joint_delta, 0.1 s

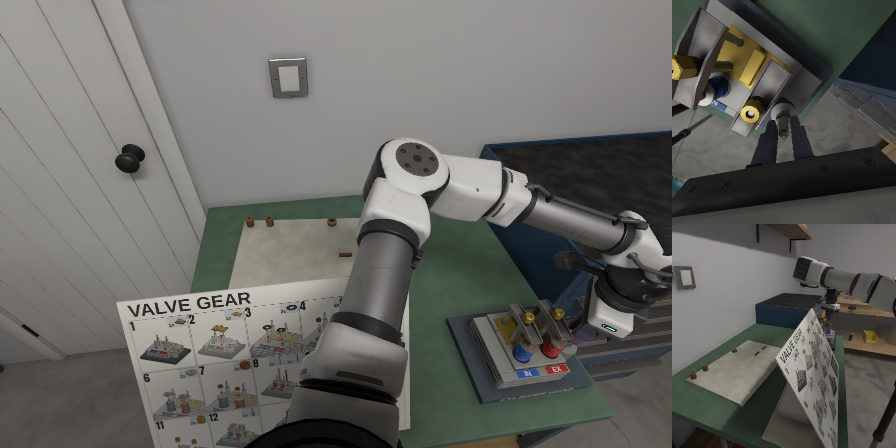R joints 18 101 102 96 -100 -77 -160, 469 -482 107, 1 0 -100, 74 -67 1, 19. Torso joints 683. Base. Camera 251 -11 658, 71 -10 -70, -13 -99 0

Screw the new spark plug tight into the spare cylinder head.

R500500500500500500501481 B500500500
